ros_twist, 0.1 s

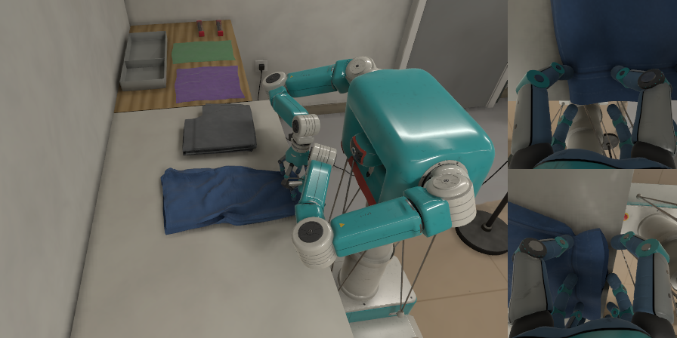R 296 -132 17, 14 5 -99, -74 67 -7, 62, tips 0 -38 123, 37 0 123, 0 37 123, -38 0 123. L 285 -6 15, 13 -6 -99, 73 -66 14, 62, tips 0 38 123, 38 0 123, 0 -37 123, -37 0 123. Base. Camera 566 773 946, -11 -72 -69, -99 15 0

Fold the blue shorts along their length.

right_twist: {linear: {x: 0.000, y: 0.000, z: 0.000}, angular: {x: 0.00, y: 0.00, z: 0.00}}
right_gripper: {position: 0.053}
right_thumb: {thumb_x: 0.000, thumb_y: 0.000, thumb_z: 0.000}
right_index: {index_x: 0.000, index_y: 0.000, index_z: 0.000}
right_middle: {middle_x: 0.000, middle_y: 0.000, middle_z: 0.000}
right_ring: {ring_x: 0.000, ring_y: 0.000, ring_z: 0.000}
left_twist: {linear: {x: 0.000, y: 0.000, z: 0.000}, angular: {x: 0.00, y: 0.00, z: 0.00}}
left_gripper: {position: 0.052}
left_thumb: {thumb_x: 0.000, thumb_y: 0.000, thumb_z: 0.000}
left_index: {index_x: 0.000, index_y: 0.000, index_z: 0.000}
left_middle: {middle_x: 0.000, middle_y: 0.000, middle_z: 0.000}
left_ring: {ring_x: 0.000, ring_y: 0.000, ring_z: 0.000}
cmd_vel: {linear: {x: 0.000, y: 0.000}, angular: {z: 0.00}}
